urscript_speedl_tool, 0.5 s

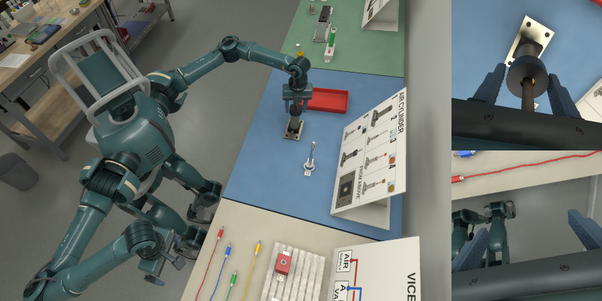R -279 799 210, 0 100 0, -29 0 -96, 110. L 174 850 809, 0 100 -1, 99 0 -10, 58. Base. Camera 1844, -11 80 59, 99 14 0

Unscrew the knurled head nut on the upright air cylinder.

speedl(in_tool([0.000, 0.000, 0.000, 0.00, 0.00, 0.00]), a=5) # right
rq_move(0) # right
speedl(in_tool([0.000, -0.001, 0.002, -0.01, 0.01, 2.05]), a=5) # left
rq_move(121) # left
set_base([0.000, 0.000, 0.000])
